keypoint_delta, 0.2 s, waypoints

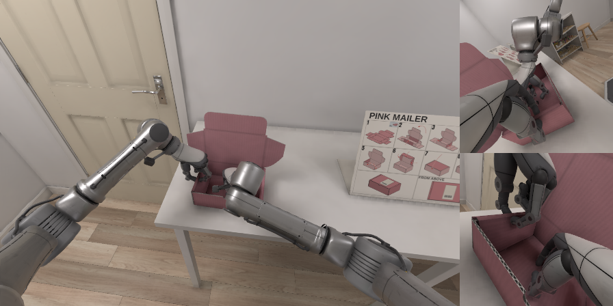R -9 645 493, -10 99 -1, -19 -1 98, 3, tips 18 37 117, 19 66 118, 7 47 77, -11 43 68. L -107 582 501, 9 100 -1, -99 9 5, 1, tips 17 -37 122, 22 -59 121, 7 -49 68, -11 -47 60. Base. Camera 645, 0 67 74, 100 0 0

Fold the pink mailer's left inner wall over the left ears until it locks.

R500496499510499465495500533t494471516i496530516m500500501r500500502 L501500502504499501495500501t506477488i500513492m500500500r500500501 B500500500
